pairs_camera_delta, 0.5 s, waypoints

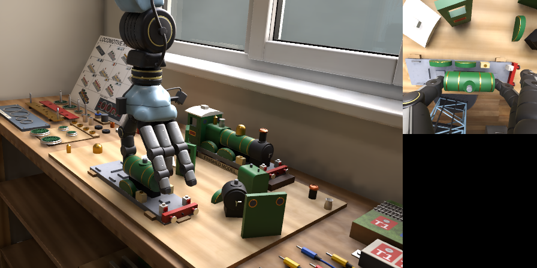R -117 67 819, -6 95 29, 66 26 -71, 102, tips 0 -65 175, 30 112 167, 0 60 178, -30 111 167. Camera 397, 7 -95 -30

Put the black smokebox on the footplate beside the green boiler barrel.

position x=+0 y=+1 z=+0 grip=+14 thumb thumb_x=+0 thumb_y=-6 thumb_z=+0 index index_x=+0 index_y=+11 index_z=-8 middle middle_x=+0 middle_y=+8 middle_z=+0 ring ring_x=+0 ring_y=+12 ring_z=-8
